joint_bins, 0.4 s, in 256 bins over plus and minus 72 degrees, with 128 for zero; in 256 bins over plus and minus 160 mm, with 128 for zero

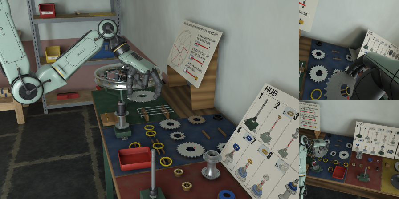R joints -18 4 121 -28 -97 39, 551 70 181, 2 0 -100, 86 -52 2, 87, tips 19 0 149, 31 105 151, 8 109 150, -14 51 67. Torso joints 755. Base. Camera 402 -979 586, 15 91 -38, 99 -16 -1

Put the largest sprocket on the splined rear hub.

114 118 139 116 115 146 160 128 128 128 128 128 128 128 128 128 128 128 128 128 128 128 128
